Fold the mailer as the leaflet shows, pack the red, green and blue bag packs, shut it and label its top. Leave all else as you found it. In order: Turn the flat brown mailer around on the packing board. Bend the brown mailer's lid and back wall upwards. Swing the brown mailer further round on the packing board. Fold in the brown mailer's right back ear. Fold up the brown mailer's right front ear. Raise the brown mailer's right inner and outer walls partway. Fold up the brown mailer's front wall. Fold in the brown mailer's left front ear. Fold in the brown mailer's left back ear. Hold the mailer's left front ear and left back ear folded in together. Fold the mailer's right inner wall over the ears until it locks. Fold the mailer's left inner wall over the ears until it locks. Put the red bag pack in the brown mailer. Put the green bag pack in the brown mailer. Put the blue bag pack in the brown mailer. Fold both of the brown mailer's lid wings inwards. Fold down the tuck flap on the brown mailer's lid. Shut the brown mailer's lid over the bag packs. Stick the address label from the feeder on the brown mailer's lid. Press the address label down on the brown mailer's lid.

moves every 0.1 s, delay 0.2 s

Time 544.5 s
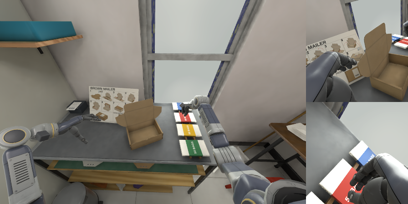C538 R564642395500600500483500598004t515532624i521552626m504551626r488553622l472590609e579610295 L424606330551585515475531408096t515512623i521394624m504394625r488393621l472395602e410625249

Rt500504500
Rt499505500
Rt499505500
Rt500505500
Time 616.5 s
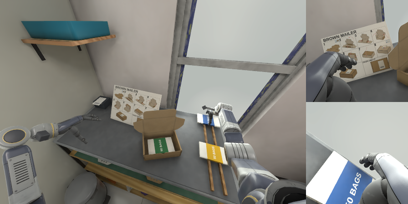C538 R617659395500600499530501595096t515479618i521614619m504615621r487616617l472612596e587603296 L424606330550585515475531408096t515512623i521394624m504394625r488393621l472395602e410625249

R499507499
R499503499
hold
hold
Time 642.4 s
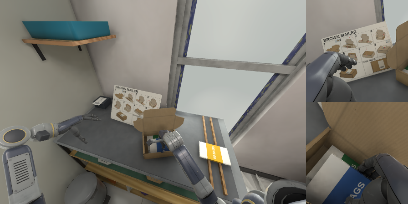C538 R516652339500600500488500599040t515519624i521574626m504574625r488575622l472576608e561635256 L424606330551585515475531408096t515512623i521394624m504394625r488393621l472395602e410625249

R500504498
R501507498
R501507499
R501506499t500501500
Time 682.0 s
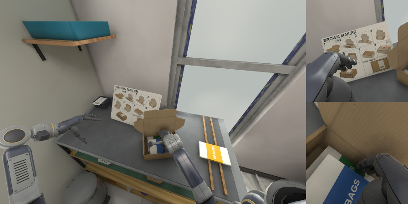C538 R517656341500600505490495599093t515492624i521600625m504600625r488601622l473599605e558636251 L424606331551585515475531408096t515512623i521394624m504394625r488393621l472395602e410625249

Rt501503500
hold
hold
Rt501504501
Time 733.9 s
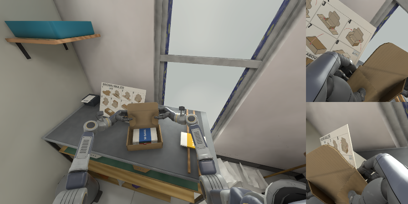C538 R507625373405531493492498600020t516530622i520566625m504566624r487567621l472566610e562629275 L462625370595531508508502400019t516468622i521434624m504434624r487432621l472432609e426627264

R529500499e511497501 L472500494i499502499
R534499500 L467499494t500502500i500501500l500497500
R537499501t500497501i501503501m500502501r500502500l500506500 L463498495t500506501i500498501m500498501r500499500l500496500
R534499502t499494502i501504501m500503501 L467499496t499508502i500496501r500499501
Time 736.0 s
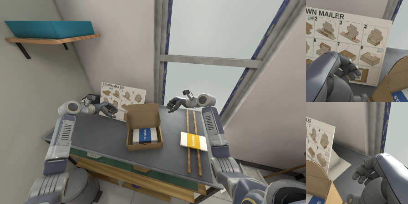C538 R528609375440580496492499600029t515524624i521569626m504569625r487569621l472572610e576615291 L441612368563578502506497400038t514479624i521427625m504426625r487426622l472424609e409612275

R495481500501500482500e503473523 L502485500497501518500
R493481499502500482500e501472522 L503485500497501518500
R491482499502500481500 L503485500497500518500
R487482499501500481500 L502485500497500518500
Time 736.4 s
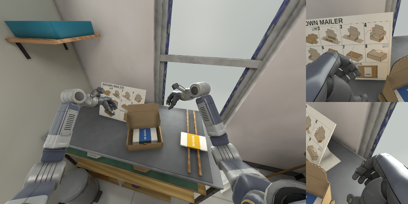C538 R527602376464593498492500600029t515524624i521569626m504569625r487569621l472572610e577604301 L440606368539592497506494400038t514479624i521427625m504426625r487426622l472424609e406602282

R480482499501500481500 L502485501497501518500
R471483498502500483500 L502486501497501517500
R459488496501500489500 L501489500498501514500
R452495494500500495500 L501493499499501509500e501486508
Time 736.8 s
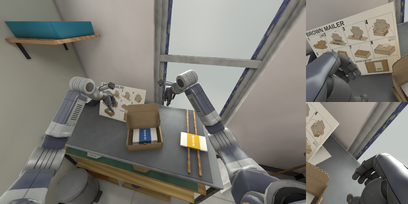C538 R519594376495600500492500600029t515524624i521569626m504569625r487569621l472572610e571592311 L440600369509599492508491401038t514479624i521427625m504426625r487426622l472424609e407591290

R457505494 L501497499499500504500e499491504
R469513496 L500498499500500501500e500496502
R485520497
R497523498
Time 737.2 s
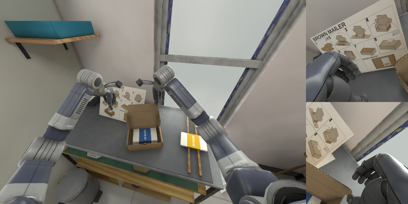C538 R503594374500600500492500600029t515524624i521569626m504569625r487569621l472572610e559588315 L440598369501600490508490401038t514479624i521427625m504426625r487426622l472424609e407587292

R502520499e505510495
R502514499
hold
hold
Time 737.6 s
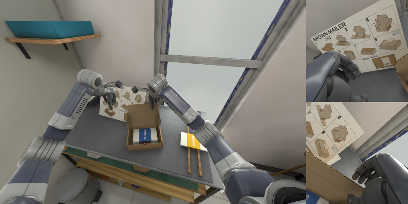C538 R500604374500600500492500600029t515524624i521569626m504569625r487569621l472572610e560593312 L440598369501600491508491401038t514479624i521427625m504426625r487426622l472424609e407587292

R500499499
hold
Rt500505500i500494500m500496501r500496500l500495500
hold
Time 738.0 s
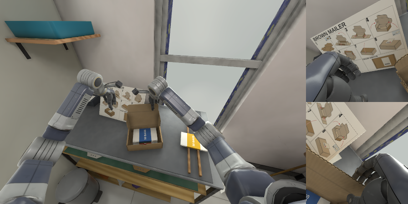C538 R500605374500600500492500600029t515525624i521569626m504569625r487569621l472572610e560593312 L440598369501600491508491401038t514479624i521427625m504426625r487426622l472424609e407587292

Rt500505500i500494500m500495500r500496500l500495500
Rt500504500i500494500m500494500r500496500l500494500
Rt500504500i500494500m500494500r500496500l500494500
Rt500504500i500494500m500495500r500496500l500494500
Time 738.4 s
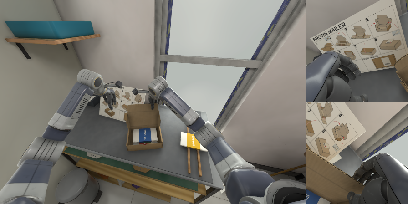C538 R500605374500600500492500600017t515530624i521562626m504563626r487565621l472566610e560593312 L440598369501600491508491401038t514479624i521427625m504426625r487426622l472424609e407587292

Rt500504500i500493500m500494500r500496500l500494500
Rt500504500i500493500m500494500r500496500l500494500
Rt500504500m500494499r500496500l501493499
Rt500504500m500495499r500495500
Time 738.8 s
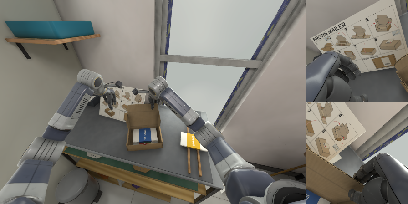C538 R500605374500600500492500600005t515535624i521554626m504555626r487559621l472558610e560593312 L440598369501600491508491401038t514479624i521427625m504426625r487426622l472424609e407587292

Rt500505500r500495500
Rt501508497i499493497r500490500l500495500
Rt502518493i499487495m500496498
Rt503527487i498482492m501493496
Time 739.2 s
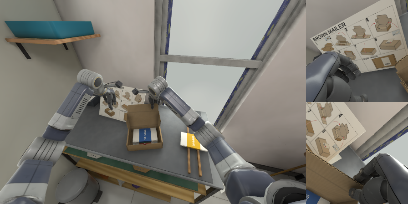C538 R500605374500600500492500600000t515537625i521552626m504552626r487553622l473552609e560593312 L440598369501600491508491401038t514479624i521427625m504426625r487426622l472424609e407587292

Rr501495498
Rt503528487m501493496r502494497
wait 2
R501499498501500500500m500494497
R501500498505500500500
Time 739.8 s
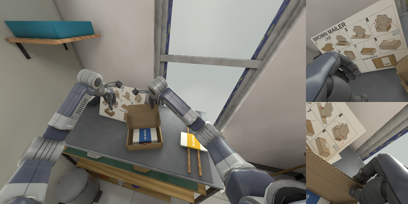C538 R500605374500600500492500600000t515538624i522550626m505551625r487550622l472549609e560593312 L440598369501600491508491401038t514479624i521427625m504426625r487426622l472424609e407587292

R501500498509500501500
R501501498513500501500
R501503498516501502500
R501504498518501502500
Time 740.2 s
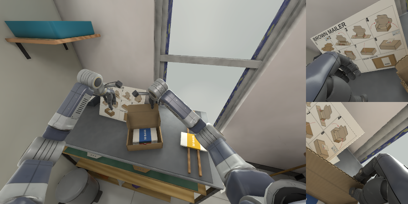C538 R500605374499600509491491599000t516538624i522550626m505551625r487550622l472549609e563597310 L440598369501600491508491401038t514479624i521427625m504426625r487426622l472424609e407587292

R501506498518500502500
R501507498518500501500
R501509497517501501500e511520482
R501510496517501502500i497482492r501493496l502499500 L501500500
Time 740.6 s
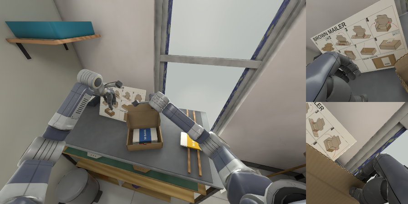C538 R500605375497593536492464593000t516539624i522550626m505551625r487551623l472549609e568606303 L440598369501600491508491401038t514479624i521427625m504426625r487426622l472424609e407587292

R501511496518501502500 L504500500
R501512496518501502500 L513500502
R502513495517501502500 L525500504
R502514495517500502500t503526489l503499499 L539499506
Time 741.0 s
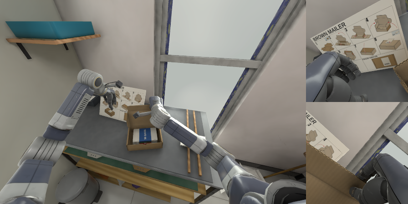C538 R500606374495580560493440580000t515539624i520551626m505551625r487552622l472549609e572615294 L441598370501600491508491401038t514479624i521427625m504426625r487426622l472424609e408587294

R502515495517500502500e504519471 L548499507
R502516495517501502500e503517472 L551499507
R502517494517501502500 L550500507
R502519493517501501500 L550501507
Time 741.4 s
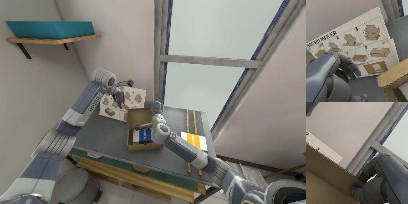C538 R500608372493561579495421561000t515540624i520551626m505552625r487552622l472548609e573624282 L459598372501600491508491401038t514479624i521427625m504426625r487426622l472424609e419584300

R502520492516501501500 L546504505e529491512
R502519494513500502500 L534513503
R501517497508500501500 L520522500
R501512499503500501500l499501500 L509528498
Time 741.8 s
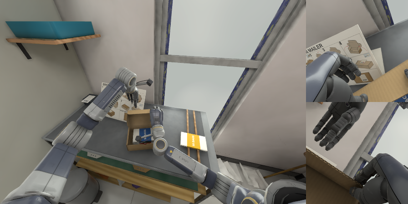C538 R500612369493539592496408539000t515539624i520551626m505552625r487551622l473548609e573628272 L479599375501600491508491401038t515479624i521427625m504426625r487426622l472424609e430582305

L502528497
R500508501498501500500 L500522498
L500514498
L500507499
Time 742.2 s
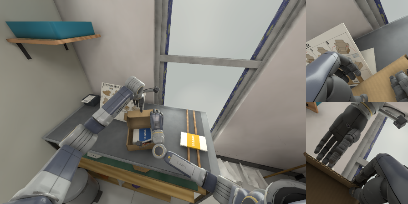C538 R501614368492532594497405532000t515539624i520552626m505552625r487551622l473549609e574628272 L483611374501600491508491401038t515479624i521427625m504426625r487426622l472424609e431589303

Lt501500500
L500506499
Lt502500500
R500500500500500500500
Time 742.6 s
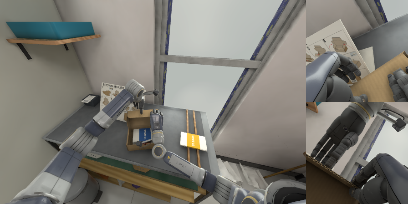C538 R500614369492532595497405532000t515538624i520552626m505552625r487551622l473549609e573628273 L483612374501600491508491401038t514480624i521427625m504426625r487426622l472424609e431589303

Lt502500501
hold
Lt503499501
R500500499500500500500
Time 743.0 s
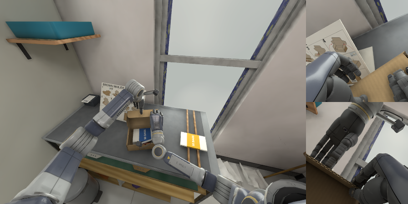C538 R500614368492530595497405530000t515538624i520551626m505551625r487550622l473549609e574628272 L483612374501600491508490401039t514480624i521427625m504426625r487426622l472424609e431589303

hold
Rt503527487i499483492
Lt503498500
Rt502524490i499486494m500495498
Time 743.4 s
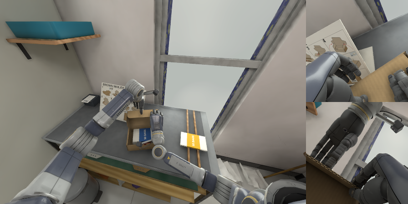C538 R500614368492529595497404529000t515538624i520551626m505551625r487550622l473549609e574628272 L483612374501600490508490401039t514481625i521427625m504426625r487426622l472424609e431589303

Rt501510497i499494498m500498499r501498499 Lt504498500
Rt499500500i499501500m500501500r500501500 Lt504497500
Rt500499500i500502500m500502500r500502500l500502500
Rt500498500i500504501m500503500r500504500l500504500 L500505499
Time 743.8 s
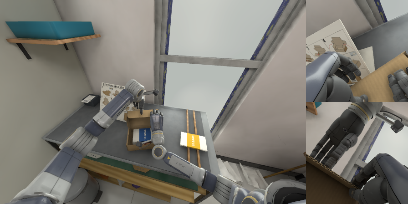C538 R500614368492529595497404529000t515536625i521551626m505551625r487550621l473549609e574628272 L483612374501600490508490401039t514481624i521427625m504426625r487426622l472424609e431589303

R500499500t500498499i500504500m500505500r500505500l499505500
Rt500493499i500516500m500511500r500510500l499515501
Rt500488499i500522499m500512500r500513500l500518501
Rt500488499i500517499m499512501 Lt503496500
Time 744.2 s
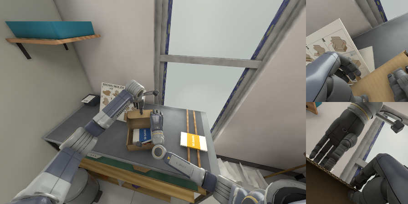C538 R500614368492530595497405530008t515531625i520552626m505556625r487555621l472554609e574628272 L482613374501600490508490401039t515481625i521427625m504426625r487426622l472424609e431589302

Rt500495500i501507499r500509500l501508500
Rt500502500
Rm500501500
R500500499t500503500i500499500
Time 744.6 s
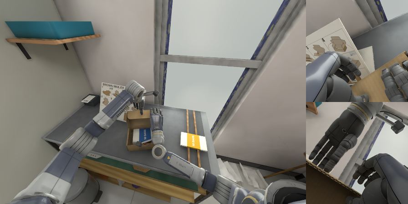C538 R500614368492530595497405530035t515520624i521571625m504569625r487568621l472571610e574628272 L482613374501600491508491401038t516480625i521427625m504426625r487426622l472424609e431589302

R501503492497500500500t500502500
R504506482495500500500 Lt501496499
R512504473
R522498468e522499473 Lt500497499
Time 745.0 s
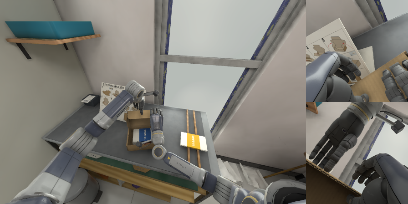C538 R501615365492533594497406533031t515524624i521569625m504569625r487570621l472572610e574629267 L483613374501600491508491401038t516480625i521427625m504426625r487426622l472424609e431589302

R534495474 L501506498
R545495486 L501513497t500498500
R550496492 L500517497
R550495493 L500516498t500498500
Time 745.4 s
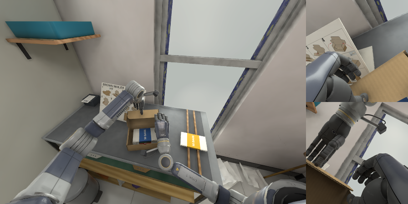C538 R514614354492534594497406534030t515524624i521569625m504569625r487570621l472572610e589625259 L483615373501600491508491401037t515479624i521427625m504426625r487426622l472424609e431591302

R550494493 L499512498
R549494492 Lt500500501
R540495493
R529496495
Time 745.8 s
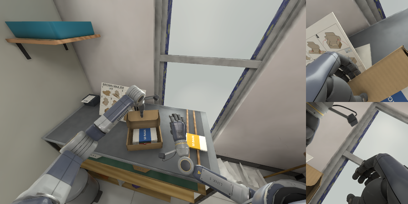C538 R534612351492534594497406534030t515524624i521569625m504569625r487570621l472572610e608610252 L483620373501600491508491401036t515478624i521427625m504426625r487426622l472424609e430593300

R516498497
hold
Lt500499500
hold
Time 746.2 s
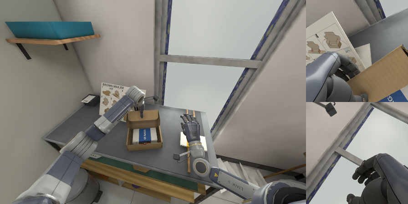C538 R545611350492534594497406534030t515524624i521569625m504569625r487570621l472572610e613604249 L483620373501600491508491401038t515479625i521427625m504426625r487426622l472424609e430593300

hold
Lt500500499
hold
R499499500
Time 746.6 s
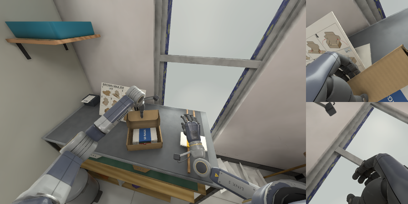C538 R545611350492534594497406534030t515524624i521569625m504569625r487570621l472572610e613604249 L483620373501600491508491401038t515480625i521427625m504426625r487426622l472424609e430593300

Lt500499500
hold
hold
L498503496504500501500t500501500i500504500m500504500r500505500l500505500
L498505493507500501500
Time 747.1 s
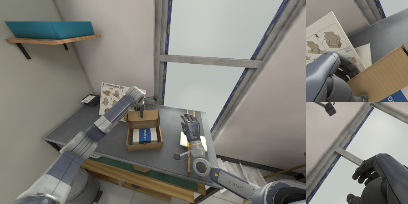C538 R545611350492534594497406534030t515524624i521569625m504569625r487570621l472572610e613604249 L483620373501600491508491401039t515480624i521427625m504426625r487426622l472424609e430593300

L498506494i500504500m500504500r500505500
L499505498502500500500i500504500m500505500r500504500l501504500
L499504500502500500500t500497500i500501500m500499500r500504500l501504500
L499503498503500501500t500492500i500502500m500500499
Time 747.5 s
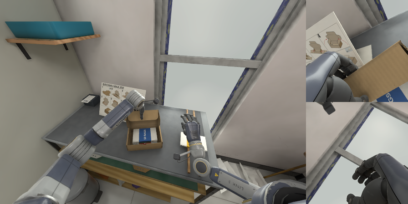C538 R545611350492534594497406534030t515524624i521569625m504569625r487570621l472572610e613604249 L483621371500600497508497400036t515482624i521431625m504431625r487432622l472429609e428597298

L499503490509500501500m500499500
L499504483515500501500t501492499i500502499m500502500l500502500
L500504479517499501500t501493499i500503499m500503500l500503500e485522479
L500505479517499502500t500493499i500504500m500503500r500502499
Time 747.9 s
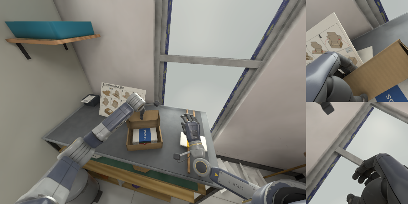C538 R544611350492534594497406534030t515524624i521569625m504569625r487570621l472572610e613604249 L483623369499600507508507401031t515478624i521433625m504431625r487434622l473433609e425602293

L500507480517500502500t500493499i500504500m500503500r500503499l500501500
L500508481518500502500t500491498i500505499l500502499
L500510481518500501500t500489498i500506498m500504499
L500511481517499501500t500489498i500507499e494522471
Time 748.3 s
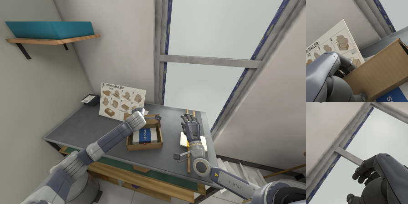C538 R545611350492534594497406534030t515524624i521569625m504569625r487570621l472572610e613604249 L483625362497593536507536407026t515476624i521434625m504434625r487434622l473434609e420612283

L500512482517499502500t500489498i500507499m500504499l500501500e495520471
L500513483518500502500t501489497i499508498m500505499r501503499e496519469
R499499499 L500514484517500501500t501490498m500505499e496517469
L500515485517500501500t500494499i500506499r500501500e498513472
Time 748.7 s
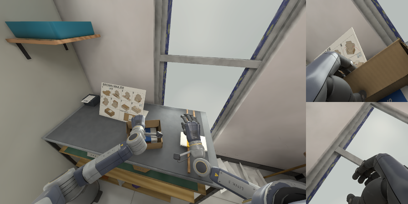C538 R545611350492534594497406534030t515524624i521569625m504569625r487570621l472572610e613604249 L484628356495583556507556418020t515471624i521436625m504436625r487435621l473435609e418621270

L500516486517499502500t500498500i500503500m500502500r500499501e498510477
L500517486517499502500t499500500i500502500
L500518488518500502500t500501500i500502499
L499519490518500501500t500501500i500502499m500501499r500501500
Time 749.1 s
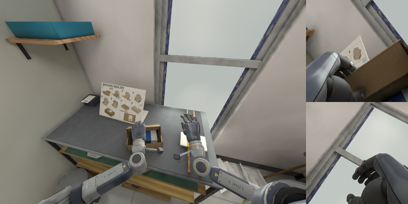C538 R544611350492534594497406534030t515524624i521569625m504569625r487570621l472572610e613604249 L484634351493565576505576435018t515470624i521437625m504437625r488436622l473435609e417626261

L499520492517500501500t500501500i500501499
L499519493516500502500i500501500l500499500
L499512496510500501500t500501500m500501500
Lt500499500i500502500
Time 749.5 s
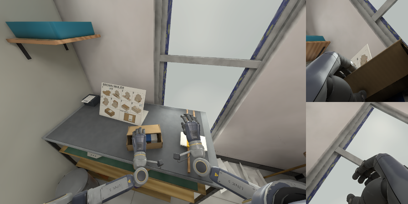C538 R544611350492534594497406534030t515524624i521569625m504569625r487570621l472572610e613604249 L485640347492543590504590457022t515473624i521436625m504436625r488436622l473435609e419627260

L499501500i500503499m500502500
Lt501498500
Li500502500m500501500
L499500498493500500500t500499500i500501500
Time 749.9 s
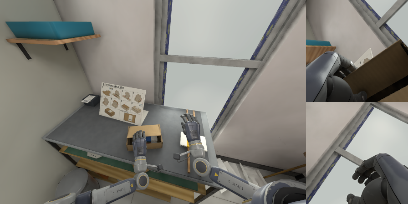C538 R544611350492534594497406534030t515524624i521569625m504569625r487570621l472572610e613604249 L485642346493538592503593462023t514474624i521436625m504436625r488436622l473434609e419627260

L500500496485500499500t500501500i500499500m500499500r500499500l500499500
L500500494482500498500t500502500i500498500m500498500r500498500l500498500
L500499493482500498500t500502500i500497500m500497500r500497500l500496500
L500497493482500499500t500502499i500497499m500497499r500496500l500495500
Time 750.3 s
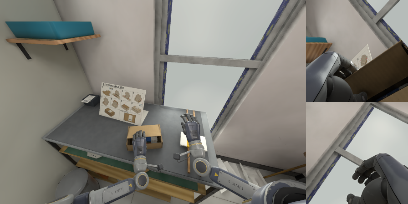C538 R544611350492534594497406534030t515524624i521569625m504569625r487570621l472572610e613604249 L485643345493551586504586449029t514477624i521434626m504434626r487434622l473434609e417627257

L500495493482500499500t501501499i500496499m500496498r500495499l500493500
L500495494482500498500i500497499m500497498r500494499
L500495495482499498500t501499500m501498499r500497499
L500496496482500498500t501498501i499500500r500502500l499501500
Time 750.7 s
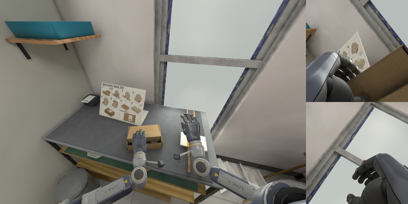C538 R544611350492534594497406534030t515524624i521569625m504569625r487570621l472572610e613604249 L485642342494573569506569428040t514482624i521427625m504427625r487428622l473427609e418628254

L500499496481500498500t501492500i499505500m500503500r500506500l499504500
L500504495481500499500t501492499
L500507494482500499500r500501500
L499510495484500499500t499503500i501500500m500502500r500497500l500496500e502496515
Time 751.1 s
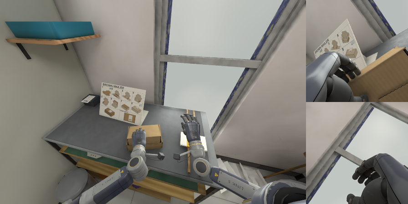C538 R544611350492534594497406534030t515524624i521569625m504569625r487570621l472572610e613604249 L485642340496589546508546411036t516478624i521426625m504426625r487429622l472428609e423629256

L499512497486500498500r500496500e500495514
L499510498488500499500t499504501
L500508499490500499500
L499506499493500499500m500502500
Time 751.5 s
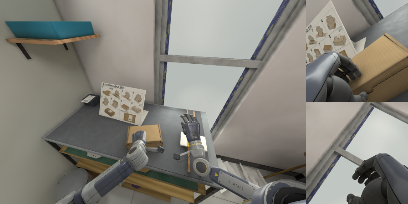C538 R544611350492534594497406534030t515524624i521569625m504569625r487570621l472572610e613604249 L485647338498597524508524403036t515478624i521428625m504426625r487428622l472426609e424628262

L499505499495500499500i499500500
Li499501500m500502500
L500499499
L500489497503500500500
